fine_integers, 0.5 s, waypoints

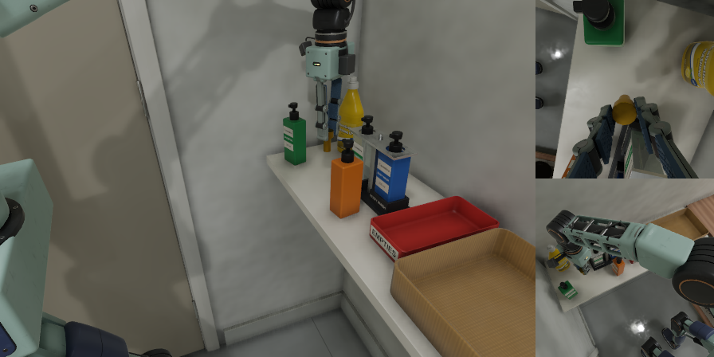R 649 241 118, 0 0 -100, 93 37 0, 28. Camera 213 -367 421, 36 79 -50, 89 -44 -6
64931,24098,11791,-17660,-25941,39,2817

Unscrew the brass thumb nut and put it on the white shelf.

65545,25345,6029,-18927,-25121,38,35
